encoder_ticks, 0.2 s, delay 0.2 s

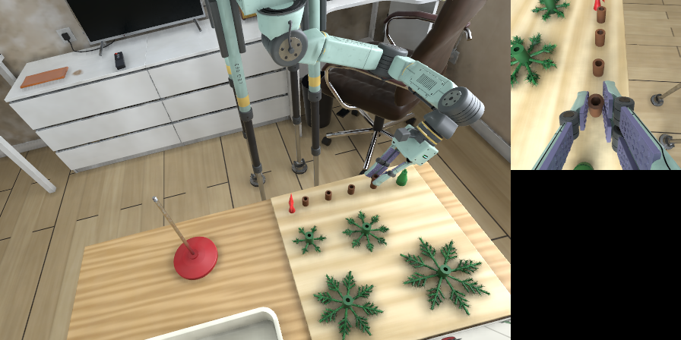R joints -91 66 82 107 67 92 71, 604 119 52, 0 -71 -71, -100 0 0, 16. Torso joints 613. Camera 1044 -230 718, -66 5 -75, 25 96 -15
1009,2796,2977,3270,2814,3098,2861,16,613

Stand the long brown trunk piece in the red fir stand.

1010,2799,2973,3272,2810,3099,2858,0,613
